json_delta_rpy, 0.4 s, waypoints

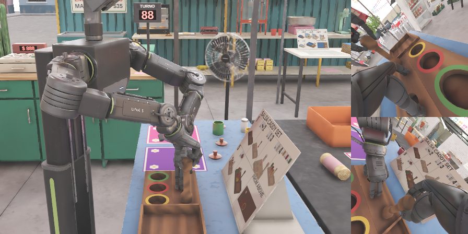R 456 -177 165, -1 -2 -100, 70 72 -2, 29, tips 10 18 104, 20 60 105, 5 59 105, -8 34 51, -18 33 45. L 395 -65 42, 1 -2 -100, -34 94 -2, 81, tips 13 8 103, 20 -89 104, 5 -90 105, -9 -34 55, -18 -33 50. Base. Camera 768 -1231 670, -30 90 -31, 95 31 0

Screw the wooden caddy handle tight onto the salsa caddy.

{"right": {"position": {"x": 2.1, "y": 1.5, "z": 0.7}, "rotation": {"roll": 0.9, "pitch": -1.1, "yaw": -40.2}, "grip": 0.20, "thumb": {"thumb_x": 0.2, "thumb_y": 0.0, "thumb_z": -0.7}, "index": {"index_x": 0.1, "index_y": 0.4, "index_z": -0.6}, "middle": {"middle_x": -0.2, "middle_y": -0.5, "middle_z": 0.2}, "ring": {"ring_x": 0.0, "ring_y": 0.0, "ring_z": -0.2}, "little": {"little_x": -0.1, "little_y": 0.3, "little_z": 0.0}}, "left": {"position": {"x": -0.5, "y": 1.9, "z": -10.8}, "rotation": {"roll": 1.2, "pitch": 0.8, "yaw": 0.4}, "thumb": {"thumb_x": 1.7, "thumb_y": -1.2, "thumb_z": -0.3}, "index": {"index_x": 0.0, "index_y": -0.2, "index_z": 0.1}, "middle": {"middle_x": -1.0, "middle_y": 2.7, "middle_z": 3.0}, "ring": {"ring_x": -0.1, "ring_y": 0.0, "ring_z": -0.8}, "little": {"little_x": -0.5, "little_y": 0.0, "little_z": -0.5}}, "base": {"forward": -0.1, "left": 0.0, "turn_left": 0.0}}
